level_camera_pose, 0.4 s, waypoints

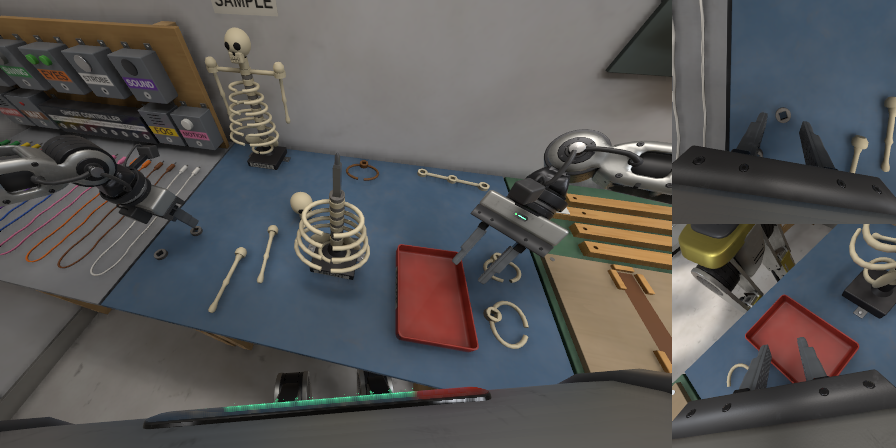R 236 354 176, -48 76 -43, -67 0 74, 38. L -360 410 326, 9 97 24, 94 0 -33, 46. Base. Head -4 53. Camera 472, 0 80 60, 100 0 0
R559589294452576457433500574038 L410602332509597524594500467046 B500500500 E500500

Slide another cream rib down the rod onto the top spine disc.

R580604285469577444413500549034
